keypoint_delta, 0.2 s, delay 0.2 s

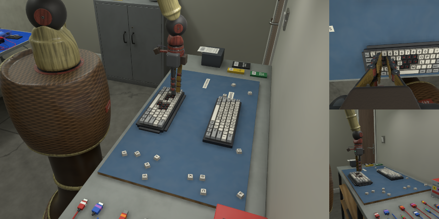R 43 581 994, 0 100 0, -35 0 -94, 14. Base. Camera 657, 0 57 82, 100 0 0

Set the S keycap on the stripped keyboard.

R609500519507499512494499487 B500500500
